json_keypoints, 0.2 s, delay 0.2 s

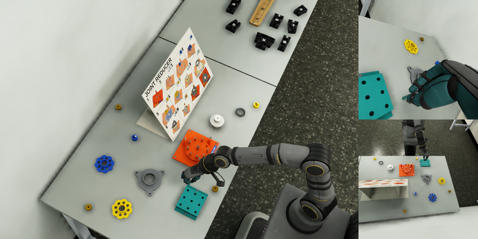R 517 118 124, 0 0 -100, 86 51 0, 1, tips 13 33 105, 18 47 105, 3 45 106. Base. Camera 342 688 1598, 20 -47 -86, -89 -46 4
{"arm": {"points": [516.7, 117.7, 244.4, 507.9, 112.8, 124.4, 525.8, 123.3, 124.5], "thumb": [12.8, 32.7, 104.9], "index": [18.2, 46.9, 105.2], "middle": [2.9, 45.4, 106.0]}, "base": [0.0, 0.0, 0.000]}

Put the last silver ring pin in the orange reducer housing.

{"arm": {"points": [514.8, 117.0, 245.3, 506.3, 112.2, 125.3, 523.5, 122.3, 125.4], "thumb": [12.8, 35.2, 104.2], "index": [18.0, 45.6, 104.8], "middle": [3.1, 43.9, 105.4]}, "base": [19.8, 8.6, 0.000]}
